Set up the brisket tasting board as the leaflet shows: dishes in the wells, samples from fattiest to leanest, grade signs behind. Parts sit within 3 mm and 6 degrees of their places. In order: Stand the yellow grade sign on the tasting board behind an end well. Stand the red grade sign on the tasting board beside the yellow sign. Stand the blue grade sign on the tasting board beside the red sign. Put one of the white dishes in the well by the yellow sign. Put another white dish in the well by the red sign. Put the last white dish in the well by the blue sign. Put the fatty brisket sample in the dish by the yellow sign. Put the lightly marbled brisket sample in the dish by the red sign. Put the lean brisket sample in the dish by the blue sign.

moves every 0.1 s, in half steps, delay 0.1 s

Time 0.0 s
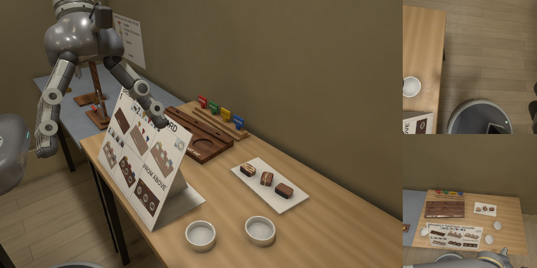C533 R465559345524584451422487439152t500408676i530590678m500590678r470590678e373493442

hold
B503500505
B511500519
B522501537
R505502505 B531501551
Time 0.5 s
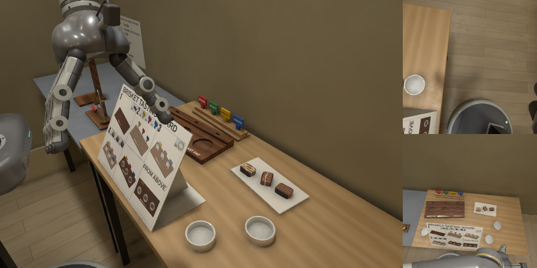C533 R469558350526584452424487436152t500408676i530590678m500590678r470590678e373493443

B536502559
B537502563
R497498501 B535502559
B529501549
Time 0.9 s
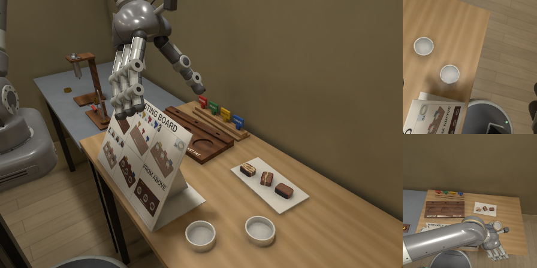C533 R486559380534584457437487424152t500408676i530590678m500590678r470590678e375494453

B521501535
R498500495 B511500518
hold
R499500495
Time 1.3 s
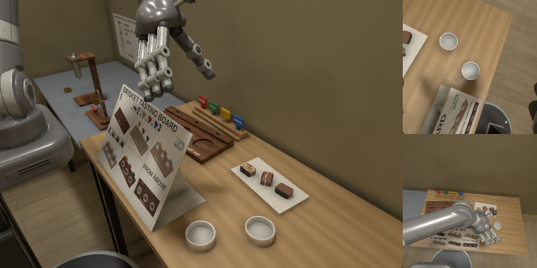C533 R492559396538584460444486418152t500408676i530590678m500590678r470590678e375494460

hold
hold
R507502520499496502500t500501500i500499500m500499500r500499500
R511506541497490505500t500510500i500490500m500490500r500490500
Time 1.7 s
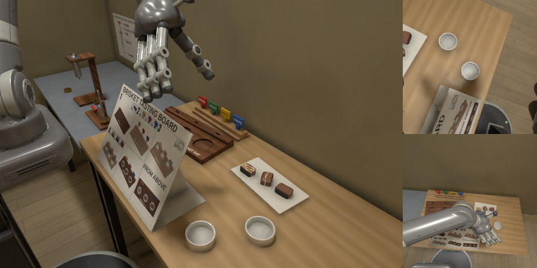C533 R492559396538584461444487418152t500408676i530590678m500590678r470590678e375494460

R518520561496480511500t500512500i500488500m500488500r500488500
R522534573497470517500t500511499i500489499m500489499r500489499
R522542573501464519500t500508499i500490499m500490499r500490499e514474464
R520542569502462517500t500507500i500489500m500489500r500489500e517468455
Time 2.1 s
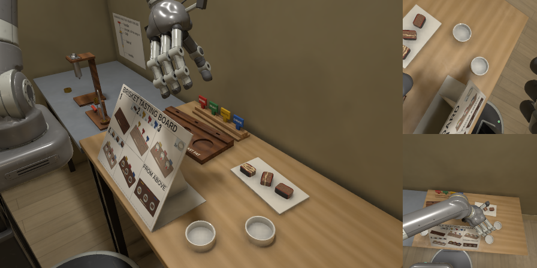C533 R496564410536586465461480410134t500420676i530577678m500577678r470577678e376493459

R519538567504460516500t500506500i500488500m500488500r500488500e520466449
R518536564505458515500t500507500i500488500m500488500r500488500
R519536559506458513500t500507499i500488500m500488500r500488500
R518536557507460511500t500508499i500488500m500488500r500488500
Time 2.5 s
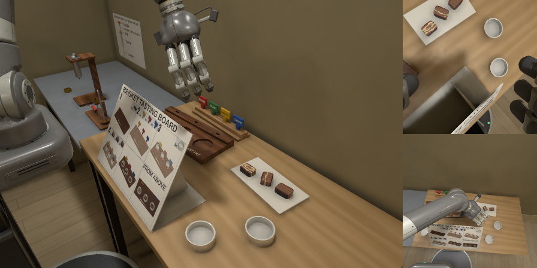C533 R500573425534591477493479403113t500427676i530563678m500563678r470563678e381486450

R517534554507458508500t500509499i500488500m500488500r500488500
R517532554506458506500t500510500i500488500m500488500r500488500
R516532556504458505500t500510500i500488500m500488500r500488500
R515532553502456504500t500511500i500488500m500488500r500488500
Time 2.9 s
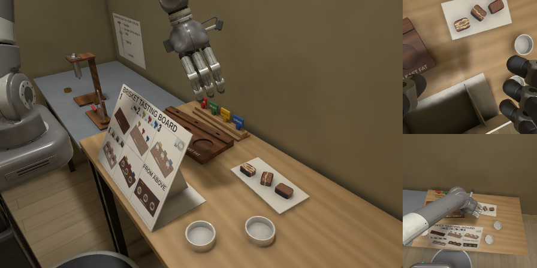C533 R504581437532594491525483405089t500437676i530549678m500549678r470549678e388482440

R515532553501456503500t500511500i500488500m500488500r500488500
R515532553502458501500t500511500i500488500m500488500r500488500
R517532554498458499500t500512500i500488500m500488500r500488500
R515532553496456500500t500512500i500488500m500488500r500488500
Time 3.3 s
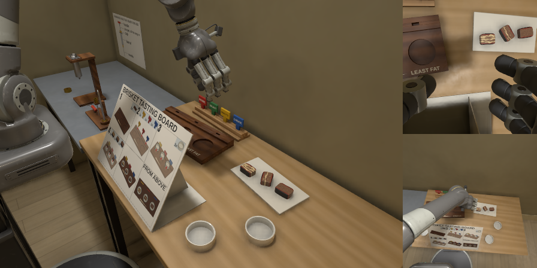C533 R508588450531595501555483418063t500449676i530535678m500535678r470535678e396481437

R515534553494458499500t500512500i500495500m500495500r500495500
R515532553492458498500t500512500i500495500m500495500r500495500
R515532553488458497500t500512500
R515532553487460499500t500512500
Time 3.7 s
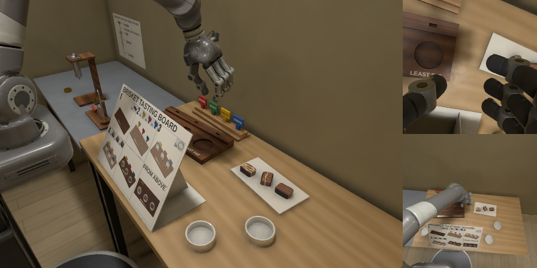C533 R511595462531595505578478441042t500462676i530527678m500527678r470527678e402484441

R515532553485462498500t500502500i500498500m500498500r500498500
R515532553484462500500t500508498i500495499m500495499r500495499
R514532555483460502500t500501500i500499500m500499500r500499500
R514532555481462501500t500508498i500497499m500497499r500497499
